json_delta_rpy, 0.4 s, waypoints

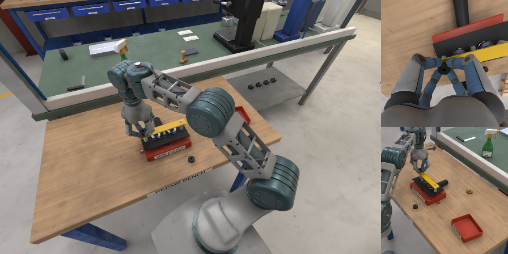R 492 82 138, 0 0 -100, -92 -40 0, 22, tips 0 -20 157, 19 0 156, 0 21 157, -22 0 157. Base. Camera 8 125 688, 56 -31 -76, -48 -88 0

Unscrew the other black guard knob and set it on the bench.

{"arm": {"position": {"x": -0.4, "y": 1.7, "z": -0.2}, "rotation": {"roll": 0.1, "pitch": -0.2, "yaw": -8.7}, "grip": 0.23, "thumb": {"thumb_x": 0.0, "thumb_y": -9.6, "thumb_z": 0.6}, "index": {"index_x": 10.8, "index_y": 0.0, "index_z": 0.6}, "middle": {"middle_x": 0.0, "middle_y": 8.6, "middle_z": 0.5}, "ring": {"ring_x": -9.3, "ring_y": 0.0, "ring_z": 0.6}}, "base": {"forward": 0.1, "left": 0.0, "turn_left": 0.0}}
